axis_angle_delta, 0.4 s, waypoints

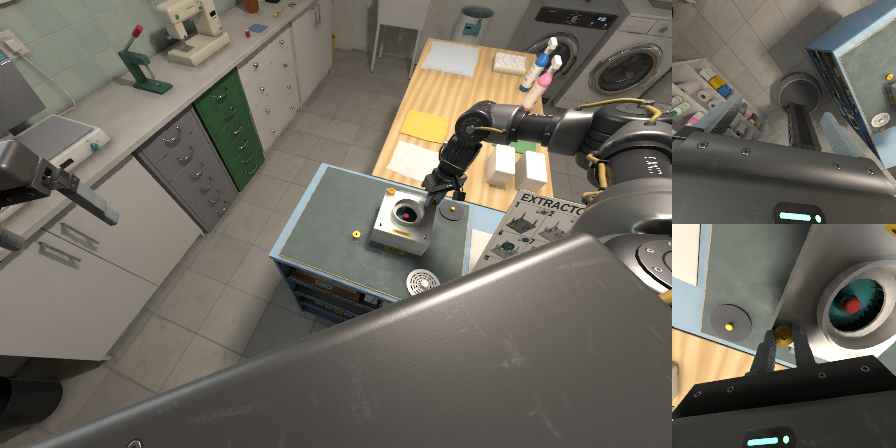R 456 -482 116, 0 0 -100, 5 100 0, 23. L 410 280 453, 0 0 -100, 0 -100 0, 110. Base. Head -20 58. Camera 115 -23 742, 50 -18 -85, -34 -94 0

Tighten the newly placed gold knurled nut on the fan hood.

right position: 0.0 -0.1 0.1; rotation: 0.00 0.00 -1.00 13.1; gripper: 0.0
left position: 0.0 0.0 0.0
base: 0.0 0.0 -0.1
head: 0.1 0.0
